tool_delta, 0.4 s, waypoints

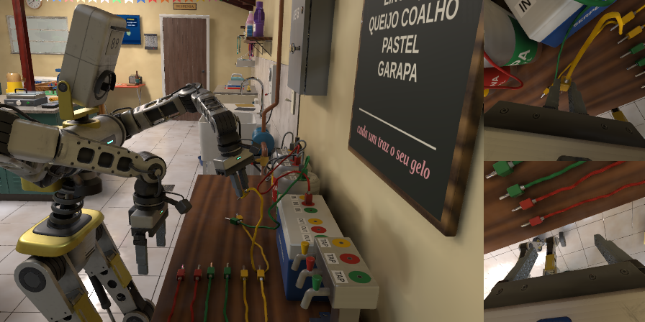R -194 451 755, 0 100 0, -11 0 -99, 110. L 10 392 1018, 27 96 6, -71 24 -66, 17. Base. Camera 553, 1 28 96, 100 -2 0

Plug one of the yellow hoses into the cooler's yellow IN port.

R500500500 L602508455509535465483 B500500500
